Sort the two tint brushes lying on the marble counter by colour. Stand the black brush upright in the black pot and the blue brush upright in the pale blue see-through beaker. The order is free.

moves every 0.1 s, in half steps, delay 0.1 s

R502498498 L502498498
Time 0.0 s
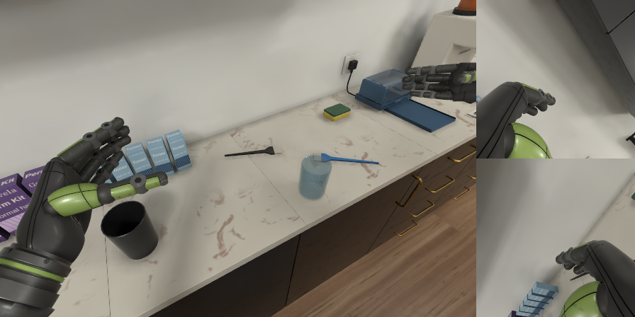C541 R594552365401494488487530594096t515488623i521606624m504606625r487607622l472604602e662614313 L466543305576494565565514425096t515512623i521394624m504394625r487393622l472396602e452593194

Rm500498500
Ri498500500m500481499r500489501l500498501
Ri496500500m500456485r500458494l502476507
Ri495500500m502444462r502436467l506446496
Rm502457456r503448447l507438468
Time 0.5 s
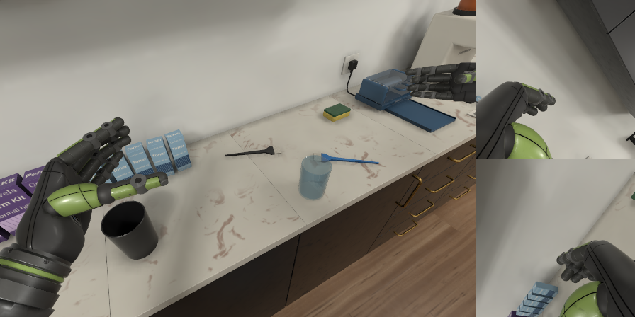C541 R594552365401494488487530594086t515488623i518605624m504574618r487579621l473590608e662614313 L466542305576494565565514425096t515512623i521394624m504394625r487393622l472396602e452593193

Ri498500500m502481468r502475456l504461454
Rl502488462
Rm500499494
Rt500501500i499499500m500500495r500501495l501500494
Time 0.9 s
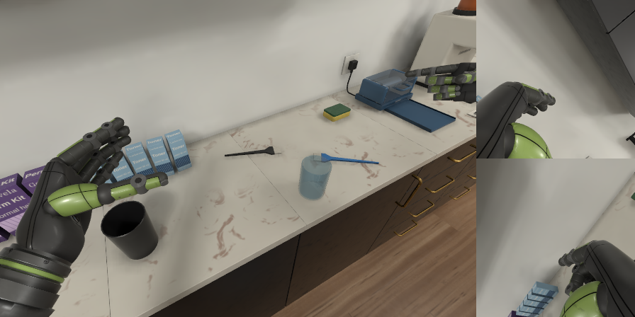C541 R594552365401495488487530594071t515488623i516605624m506544579r490539571l478539563e662614313 L466543305576494565565514425096t515512623i521394624m504394625r487393622l472396602e452593193

R487504508501500496500t500511501i499489501
R465512520504498487500t500512501
R439522536509496478500t500514499i500485496
R415530550511496470500t500512494i500487489e488456551
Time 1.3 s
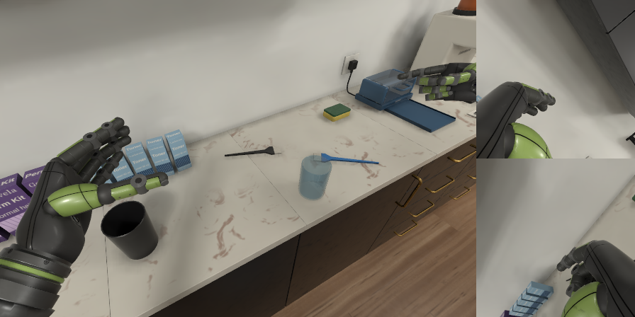C541 R588555368401501487488529595056t515498624i515595625m506544574r490540567l479539560e663612315 L466542305576494565565514425096t515512623i521394624m504394625r487393622l472396602e452593193

R402536556511496466500t500513486i501486483e470452564
R398540557512496464500t500511485i501489487e452456567
R400544557512498462500t501511488i501491493e434464566
R400544557512498462500t501505494i501497498
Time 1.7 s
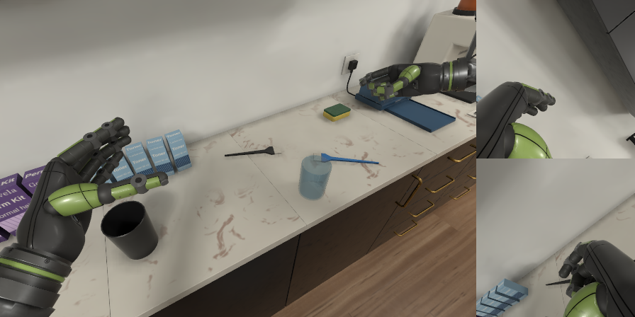C541 R567565380405528484491523597031t516514610i516577608m506544574r490540567l479539560e656603327 L466543305576494565565514425096t515512623i521394624m504394625r487393622l472396602e452593193

R400546557512496464500i500497500
R401550555512496464500t500501499i500499500r500500499
R403556552512496464500t500505499i501495499m500500499r500500498l500500499 L502498498
R405558552512496464500t500502500i500499500m501500500r500500499l500501500
